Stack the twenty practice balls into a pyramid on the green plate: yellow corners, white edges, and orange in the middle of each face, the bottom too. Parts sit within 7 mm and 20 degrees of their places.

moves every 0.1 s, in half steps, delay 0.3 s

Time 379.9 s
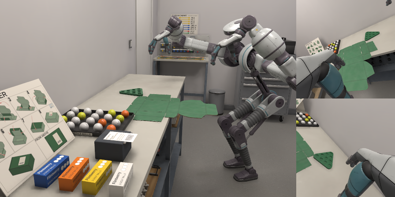C515 R519551759500600500402500482119t521486652i530630654m506630655e567536870 L611552644499600500598501519119t521514652i530370654m506370654e717575621

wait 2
B501502500
B501503500
B502505500
B503507500
B504509500
B504510500
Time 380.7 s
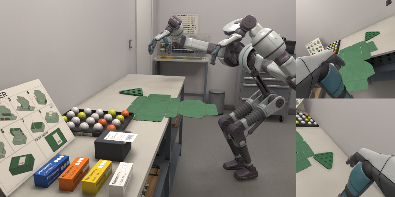C515 R519551759500600500402500482119t521486652i530630654m506630655e567536870 L611552643499600500598501519119t521514652i530370654m506370654e717575621

B505512500
B506514500
B506516500
B507517500
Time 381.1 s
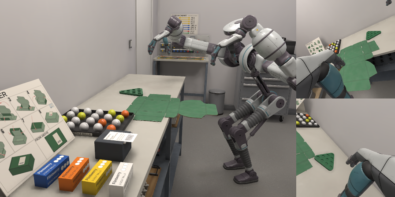C515 R518551755500600500402500482119t521486652i530630654m506630655e566536866 L610553639499600500598501519119t521514652i530370654m506370654e716575617

B508518500
B509520500
B509522500
B509523500
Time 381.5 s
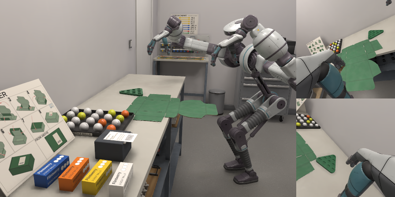C515 R517551748500600500402500482119t521486652i530630654m506630655e565537860 L609552632499600500598501519119t521514652i530370654m506370654e715575611

B510524500
B511526500
B512528500
B512529500
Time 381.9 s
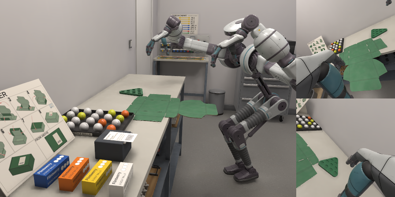C515 R515551738500600500402500482119t521486652i530630654m506630655e563536851 L607553623499600500598501519119t521514652i530370654m506370654e713575602

B512530500
B513531500
B514533500
B514534500
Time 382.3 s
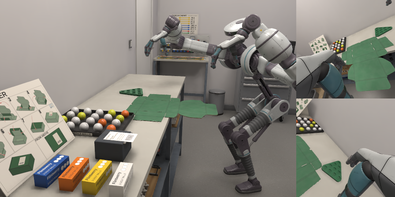C515 R512551727500600500402500482119t521486652i530630654m506630655e560536839 L604553611499600500598501519119t521514652i530370654m506370654e710575590

B514535500
B515536500
B516537500
B516538500
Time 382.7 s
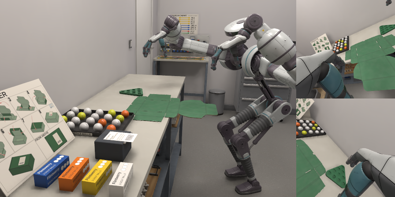C515 R509551713500600500402500482119t521486652i530630654m506630655e557536826 L601552597499600500598501519119t521514652i530370654m506370654e708575577

B516539500
B516540500
B517541500
B517541500
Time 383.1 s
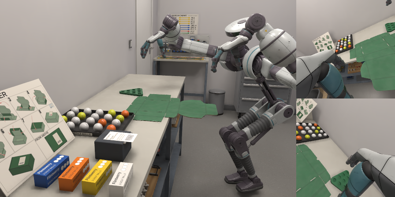C515 R506551697500600500402500482119t521486652i530630654m506630655e554536810 L598552581499600500598501519119t521514652i530370654m506370654e704575561

B518542500
B518542500
B518543499
B518543499
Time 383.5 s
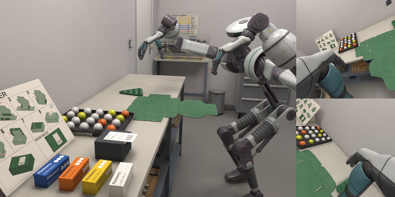C515 R502551679500600500402500482119t521486652i530630654m506630655e551536792 L594552564499600500598501519119t521514652i530370654m506370654e701575544

B518544500
B518544501
B518544500
B519545500
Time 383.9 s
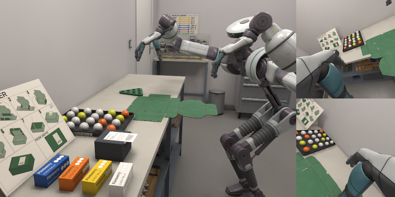C515 R498551661500600500402500482119t521486652i530630654m506630655e547536775 L590552546499600500598501519119t521514652i530370654m506370654e696575525

B519545500
B519545500
B518544500
B518544500
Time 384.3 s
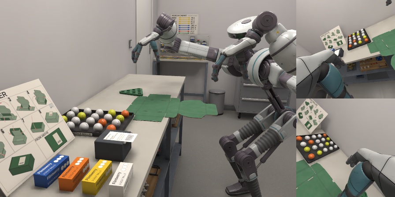C515 R494551642500600500402500482119t521486652i530630654m506630655e543536756 L586552527499600500598501519119t521514652i530370654m506370654e693575506

B518544500
B519544499
B518544500
B518544500
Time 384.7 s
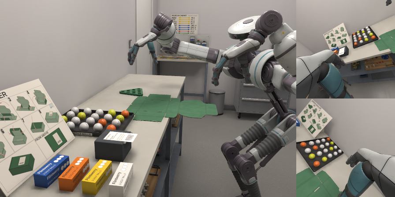C515 R490551623500600500402500482119t521486652i530630654m506630655e539536736 L582552508499600500598501519119t521514652i530370654m506370654e689575487

B518543500
B518542500
B517542500
B517542500
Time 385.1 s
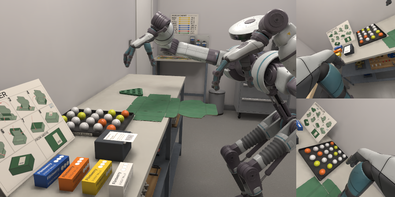C515 R486551604500600500402500482119t521486652i530630654m506630655e535537718 L578553489499600500598501519119t521514652i530370654m506370654e685575469

B517541500
B517540500
B516539500
B516538500
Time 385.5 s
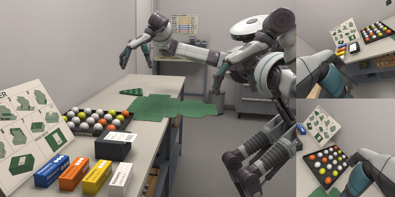C515 R482551587500600500402500482119t521486652i530630654m506630655e531536700 L574552471499600500598501519119t521514652i530370654m506370654e681575451

B515537500
B515536500
B515535500
B514534500
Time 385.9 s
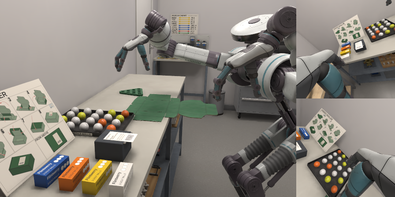C515 R479551570500600500402500482119t521486652i530630654m506630655e527536683 L571552454499600500598501519119t521514652i530370654m506370654e677575434

B514533500
B513531500
B513530500
B512529500
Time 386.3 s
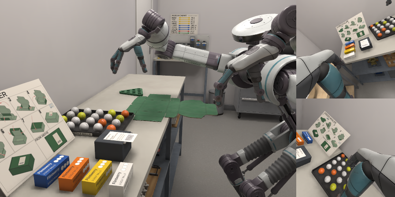C515 R476551555500600500402500482119t521486652i530630654m506630655e524536668 L568553440499600500598501519119t521514652i530370654m506370654e674575419

B511528500
B511526500
B510525500
B510523500
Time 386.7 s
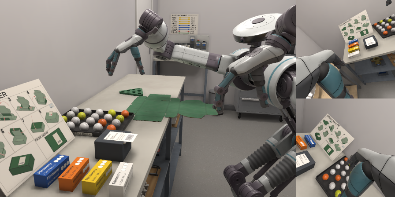C515 R473551542500600500402500482119t521486652i530630654m506630655e521536655 L565552427499600500598501519119t521514652i530370654m506370654e671575406

B509522500
B509520500
B508519500
B507517500
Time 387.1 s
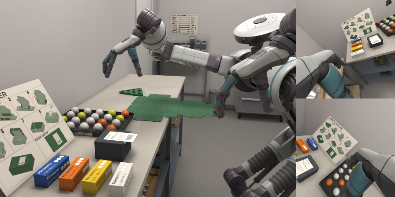C515 R471551532500600500402500482119t521486652i530630654m506630655e519536644 L563553416499600500598501519119t521514652i530370654m506370654e669575395

B506516500
B506514500
B505512500
B504510500
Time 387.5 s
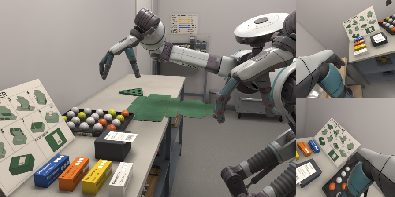C515 R469551524500600500402500482119t521486652i530630654m506630655e517536636 L561553408499600500598501519119t521514652i530370654m506370654e667575387

B503509500
B503507500
B502505500
B502503500
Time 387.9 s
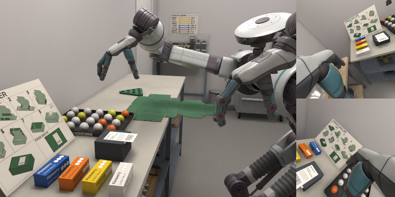C515 R468551519500600500402500482119t521486652i530630654m506630655e516536630 L560553403499600500598501519119t521514652i530370654m506370654e666575381

hold
hold
hold
hold
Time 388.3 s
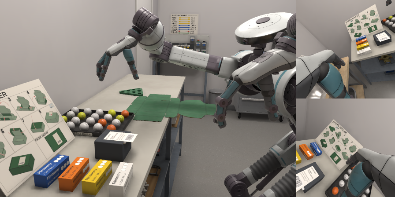C515 R468551517500600500402500482119t521486652i530630654m506630655e516536628 L560553401499600500598501519119t521514652i530370654m506370654e665575379

hold
hold
hold
hold
Ri499500500m500497500
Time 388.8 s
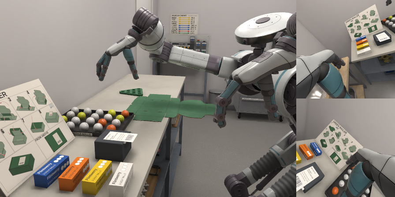C515 R468551517500600500402500482119t521486652i530630654m506630655e516536628 L560552402499600500598501519119t521514652i530370654m506370654e665575379

Ri497500500m500476497
Ri494500499m501442479
Ri493500499m502433450
Rm502454446
Rm502483462
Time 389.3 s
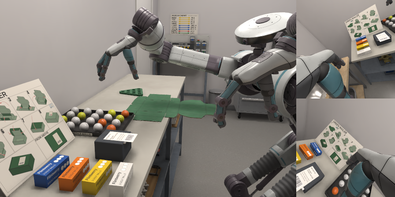C515 R468551517500600500402500482115t521486652i528629654m506614653e516536628 L559552402499600500598501519119t521514652i530370654m506370654e665575379

hold
hold
R494512520500510500500t500501500i500495501
R488528541500522500500t500504501i500489502
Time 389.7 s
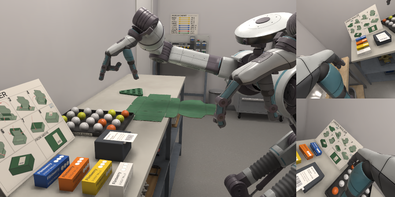C515 R468551517500600500402500482086t521486652i522629653m508555596e516536628 L559552402499600500598501519119t521514652i530370654m506370654e665575379

R481550569500530500500t500507501i500487501m500500499
R478562584500530500500t500509501i500488501e512530561
R473570594500532500500t500510500i500489500e516532568
R473572596500532500500t500510500i500489500e516534562
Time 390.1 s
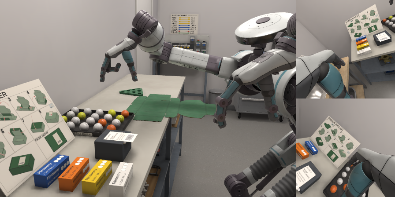C515 R466555522500600500400500492079t522489652i522621654m509555594e516538630 L560553401499600500598501519119t521514652i530370654m506370654e665575379

R473574594500532500500t500511500i500489500e517538558
R473572592500532500500t499511500i499489500e519534556
R475576592502532498500t500511500i500489500
R475572592502532498500t500511500i500495500
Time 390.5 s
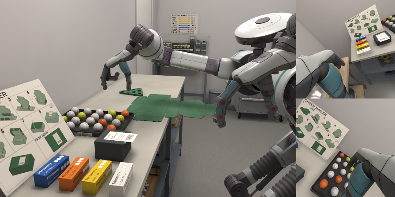C515 R461569541500600499401500514059t522502653i522606654m509555593e519545643 L559552402499600500598501519119t521514652i530370654m506370654e665575379

R475576594502532500500t500511500i500496500
R473574592500532500500t500499500i500499500e524532548
R476572588500532500500t500502500i500494500m500500499e522528542
R476566580500532500500i500499500m500499500e519526534
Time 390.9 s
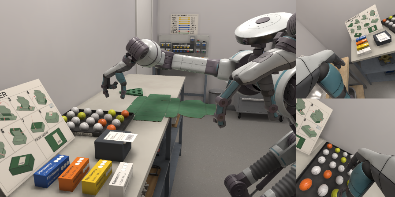C515 R456584560500600500407500536040t521515653i522595654m509555593e523552654 L559552402499600500598501519119t521514652i530370654m506370654e665575379

R482558563502530500500t500505500
R488544545502526500500t500505500m500500501
R494524524502516500500t500502500i500497500
Rt501505499i501493499m500500497
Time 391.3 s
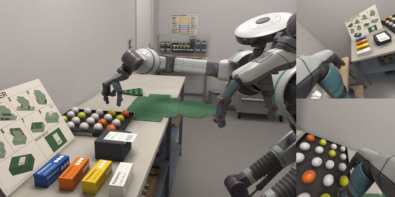C515 R451598577500600499417501556035t521518653i522592655m509554592e527559663 L559552402499600500598501519119t521514652i530370654m506370654e665575379

Rt501500500i500501500m499500500
Rt500501500i500503500m500500501
hold
R498506504
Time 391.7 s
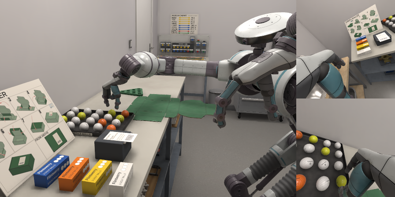C515 R450602581500600500423500563028t522523653i522589654m509554591e528562664 L559552402499600500598501519119t521514652i530370654m506370654e665575379

R495514510
R495528512
R495540508
R498544502t500503500i500498500
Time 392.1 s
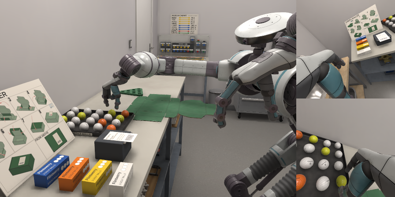C515 R450603582500600500423500563030t522523653i522593654m509554593e528562664 L559553402499600500598501519119t521514652i530370654m506370654e665575379

R500534500t500507500i500494500e502508502
R500520500t500510500i501491500
Rt500506500
Rt500502500i500498500m500500499
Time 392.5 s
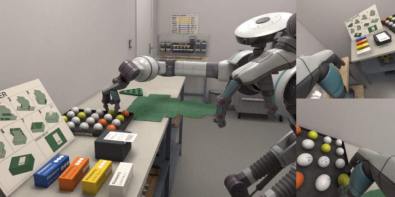C515 R449610583500600500423500563028t522524653i522592654m509554593e529565665 L559552402499600500598501519119t521514652i530370654m506370654e665575379

Rt500505499i500495499m500500496
R500494500t501508498i501492498
R500480500m500500496
R503462514t500510498i501490498m500500496
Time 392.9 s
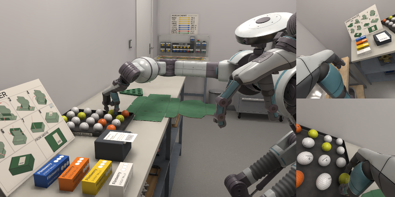C515 R449612583500600500423500563021t522529653i522587655m509554593e529565665 L560552402499600500598501519119t521514652i530370654m506370654e665575379

R509446537m500500496
R516444570500498500500m500500496
R519454594t501510498m500500496e553478573
R520466610500498500500e565482582
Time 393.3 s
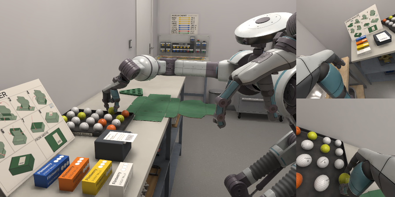C515 R449607585500600500422500563020t522530653i522586654m509554587e529564666 L559553401499600500598501519119t521514652i530370654m506370654e665575379

R521476615500498500500m500500496e571486581
R523484615500496500500
R523484617500496500500
R523492617m500501498
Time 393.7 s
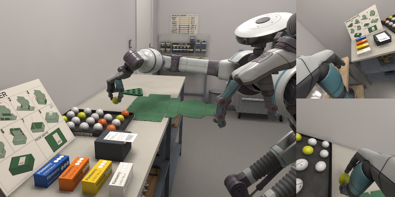C515 R453598604500600500422500562020t521530653i522586654m509554582e539560679 L559553402499600500598501519119t521514652i530370654m506370654e665575379

R523492617500498498500
R523494615e586494564
R523496615500496500500
R523496617
